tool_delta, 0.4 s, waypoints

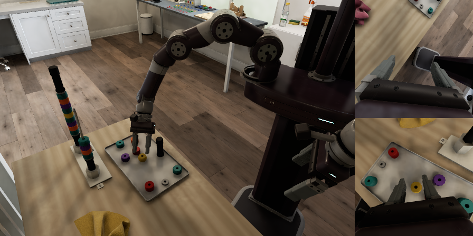R -153 697 711, -8 78 -62, -99 1 15, 44. L 277 436 358, -29 92 28, 47 -12 87, 94. Base. Camera 763, 0 60 80, 100 0 0

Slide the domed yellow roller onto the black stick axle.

R475500531500500501500 L500500500 B500500500
